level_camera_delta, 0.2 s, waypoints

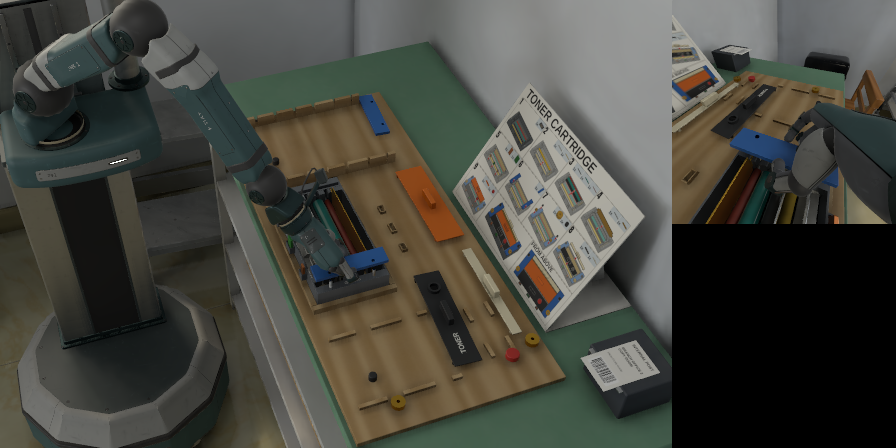R 26 1303 1191, 51 80 31, 35 14 -93, 18, tips 17 25 107, 18 70 107, 6 45 62. Base. Camera 1386, 0 71 71, 100 0 0

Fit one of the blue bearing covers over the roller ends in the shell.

R502502491499501499485t501508496i501492497m500500500 B500500500
